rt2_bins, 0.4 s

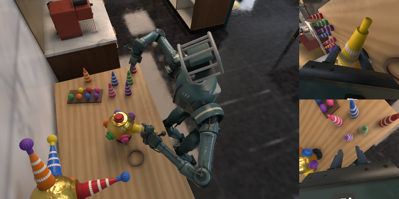R 337 -353 266, 28 -3 -96, -55 -82 -14, 39. L 390 68 128, 15 -78 -61, 33 62 -71, 59. Base. Camera 530 688 1334, -17 -56 -81, -95 30 -1

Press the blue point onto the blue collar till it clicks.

0 149 84 89 96 98 135 84 127 129 129 128 128 128 102 128 128 128
